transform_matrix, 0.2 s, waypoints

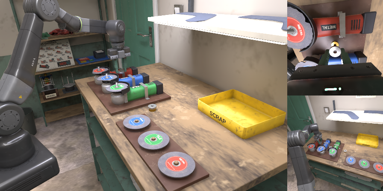R 666 55 97, 0 0 -100, 95 -32 0, 36. Base. Camera -53 -884 474, 62 67 -42, 71 -70 -7
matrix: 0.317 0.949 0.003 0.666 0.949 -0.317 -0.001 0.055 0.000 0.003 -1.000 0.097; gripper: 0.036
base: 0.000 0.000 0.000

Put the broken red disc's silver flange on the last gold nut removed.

matrix: 0.316 0.949 0.004 0.665 0.949 -0.316 -0.001 0.055 0.001 0.004 -1.000 0.057; gripper: 0.000
